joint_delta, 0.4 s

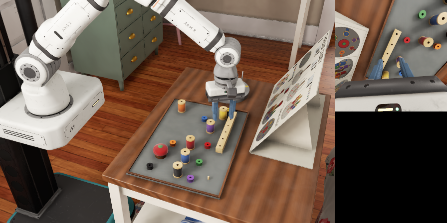R joints -11 40 89 1 51 70, 645 119 877, 0 0 -100, -86 -50 0, 42. Torso joints 451. Base. Camera 841 -811 1595, -31 74 -60, 93 36 -3

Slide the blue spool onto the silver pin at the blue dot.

R590444618499439418500 B500500500
